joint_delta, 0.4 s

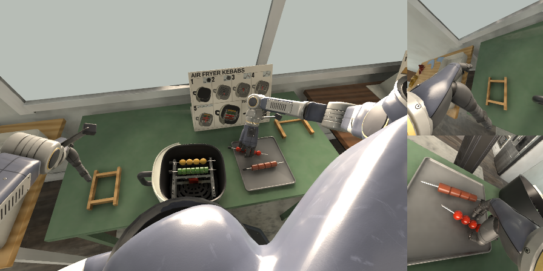R joints 48 49 -92 58 86 -89 -127, 390 -223 824, 0 0 -100, -74 67 0, 36, tips 15 21 124, 24 72 125, 6 72 125, -10 40 66, -21 39 59. L joints 77 100 -109 99 67 -42 52, 503 402 1073, 0 0 -100, -97 -25 0, 96, tips 17 31 114, 23 -122 116, 4 -123 122, -14 -122 116, -34 -117 93. Torso joints 704. Base. Camera 79 195 1573, 53 -29 -80, -48 -88 0

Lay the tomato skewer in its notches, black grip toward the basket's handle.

R500500500500500500500491t500503500i500494500m500497500r500500500l499500499 Lt500501500i500498498m500501500r500500500l500500500 B500500500
